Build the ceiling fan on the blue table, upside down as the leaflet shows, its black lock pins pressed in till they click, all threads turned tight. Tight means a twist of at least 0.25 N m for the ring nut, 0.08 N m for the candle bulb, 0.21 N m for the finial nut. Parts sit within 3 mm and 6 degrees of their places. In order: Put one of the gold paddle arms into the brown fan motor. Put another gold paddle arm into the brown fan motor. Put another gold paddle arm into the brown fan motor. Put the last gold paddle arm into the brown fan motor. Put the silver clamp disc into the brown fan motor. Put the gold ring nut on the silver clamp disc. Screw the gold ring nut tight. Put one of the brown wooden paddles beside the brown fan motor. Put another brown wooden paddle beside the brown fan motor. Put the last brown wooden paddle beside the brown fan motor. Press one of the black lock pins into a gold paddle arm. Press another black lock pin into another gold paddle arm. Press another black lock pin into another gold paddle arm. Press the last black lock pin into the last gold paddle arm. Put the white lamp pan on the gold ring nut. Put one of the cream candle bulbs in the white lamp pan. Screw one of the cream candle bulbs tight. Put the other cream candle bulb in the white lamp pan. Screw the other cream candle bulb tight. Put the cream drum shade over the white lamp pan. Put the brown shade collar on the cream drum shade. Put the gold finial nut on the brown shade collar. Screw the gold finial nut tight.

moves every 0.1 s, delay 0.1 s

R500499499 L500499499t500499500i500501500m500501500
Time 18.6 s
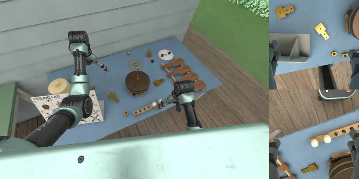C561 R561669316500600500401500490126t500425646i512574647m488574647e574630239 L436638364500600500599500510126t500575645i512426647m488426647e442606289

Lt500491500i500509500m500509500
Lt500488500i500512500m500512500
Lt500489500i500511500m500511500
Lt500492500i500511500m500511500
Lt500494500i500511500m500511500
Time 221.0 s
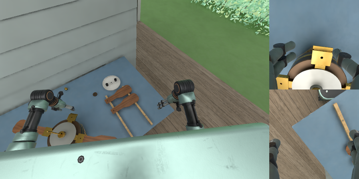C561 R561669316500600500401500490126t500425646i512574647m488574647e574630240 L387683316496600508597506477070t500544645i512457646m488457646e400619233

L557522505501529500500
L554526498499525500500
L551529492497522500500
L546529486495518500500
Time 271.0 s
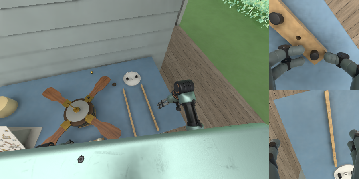C560 R561669316500600500401500490126t500425646i512574647m488574647e574630240 L380725250500600500451500413030t500524630i512477631m488477631e399610198

Li500505500m500505500
Lt500497500i500505500m500505500
Lt500498500i500505500m500505500
Lt500498500i500505500m500505500
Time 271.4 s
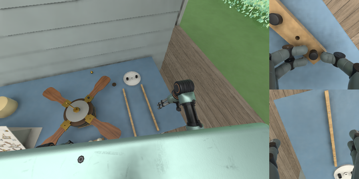C560 R561669316500600500401500490126t500425646i512574647m488574647e574630240 L380725250500600500450500413019t500519630i512483631m488483631e399609198

Lt500497500i500505500m500505500
Lt500496500i500505500m500505500
Lt500496500i500505500m500505500
Lt500496500i500505500m500505500
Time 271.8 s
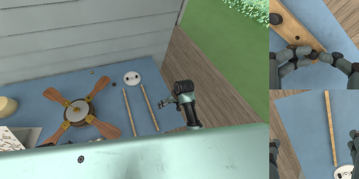C560 R561669316500600500401500490126t500425646i512574647m488574647e574630240 L380725250500600500450500413009t500515630i512489631m488489631e399609198

Lt500499500i500505500m500505500
Lt500500499i500501500m500501500
Lt500497497i500502498m500502498
Lt500494496i500503497m500503497
Lt500493496i500504497m500505497
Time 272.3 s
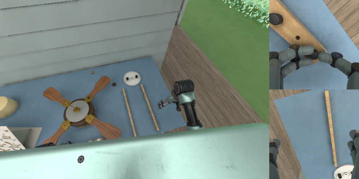C560 R561669316500600500401500490126t500425646i512574647m488574647e574630240 L380725250500600500450500413007t500514629i512491631m488490631e399609198

hold
Lt500494497i500505497m500506497
L501498499
L501497499
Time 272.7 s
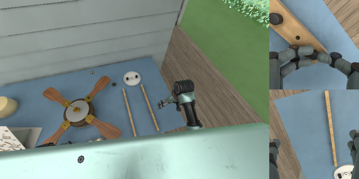C560 R561669316500600500401500490126t500425646i512574647m488574647e574630240 L380725250500600500450500413006t500513629i512491630m488490631e399609198

L500495499
L500491499
L501483499
L501476499
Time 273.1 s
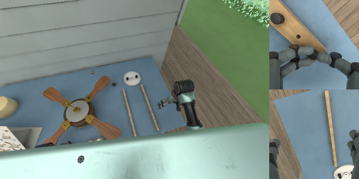C560 R561669316500600500401500490126t500425646i512574647m488574647e574630240 L380722250500600500450500413006t500513629i512491630m488490631e396606196

L503471501499500500500
L506467504496500499500
L513463510492501498500
L519460518489501498500
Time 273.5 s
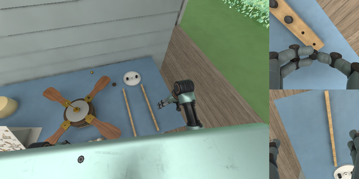C560 R561669316500600500401500490126t500425646i512574647m488574647e574630241 L382709251500600496450497413006t500513629i512491630m488490631e388597195

L515459527488498499500
L508458536489495500500
L496463542493493501500
L487469545497491503500
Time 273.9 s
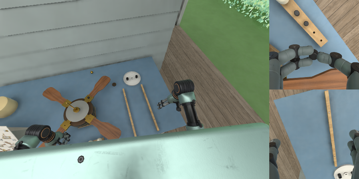C560 R561669316500600500401500490126t500425646i512574647m488574647e574630240 L387691264501598480454483413006t500513629i512491630m488490631e384599206

L478475547501490504500t500495498m500507496
L473483546504490504500
L469489545505489505500
L467493545507488505500
